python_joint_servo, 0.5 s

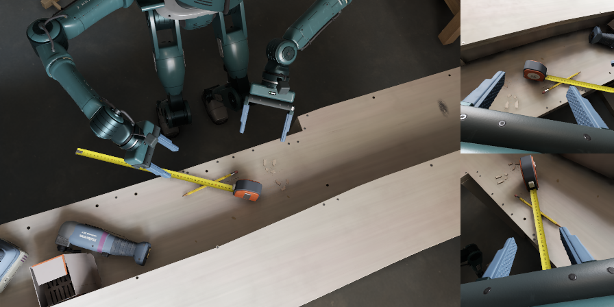R joints 89 67 -84 86 -60 61 -45, 556 -302 104, 38 60 -70, 85 -53 0, 68. L joints 125 12 -118 92 -101 38 -119, 582 -59 180, 67 -39 -64, -53 -84 -5, 97. Torso joints 318. Camera 998 -440 1241, -33 24 -91, 35 93 12
right.servo_j([1.550, 1.173, -1.458, 1.508, -1.046, 1.058, -0.793])
right.gripper.move(0.068)
left.servo_j([2.179, 0.214, -2.064, 1.599, -1.770, 0.656, -2.084])
left.gripper.move(0.097)
torso.move(0.318)

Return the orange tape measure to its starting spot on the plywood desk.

right.servo_j([1.463, 0.878, -1.422, 1.364, -1.057, 0.824, -0.747])
left.servo_j([2.178, 0.214, -2.063, 1.596, -1.767, 0.657, -2.088])
